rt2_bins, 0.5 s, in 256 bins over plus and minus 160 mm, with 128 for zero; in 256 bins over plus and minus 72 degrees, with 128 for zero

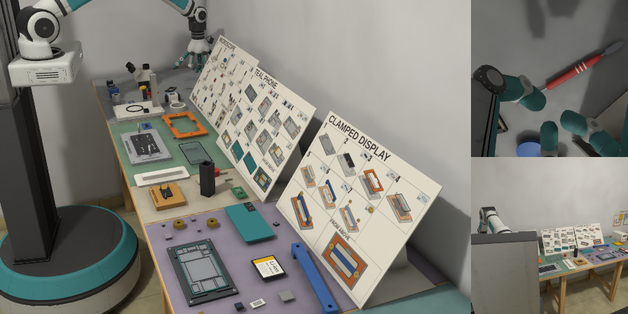R 641 354 83, 0 0 -100, -12 -99 0, 22, tips 0 -19 132, 113 -37 129, 11 15 133, -11 15 133, -113 -37 129. Base. Camera 463 -1791 747, 14 88 -46, 99 -16 -1

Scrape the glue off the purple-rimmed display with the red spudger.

0 127 121 101 128 128 126 219 128 128 128 128 128 128 128 128 128 128 128 128 128 128 128 128 128 128
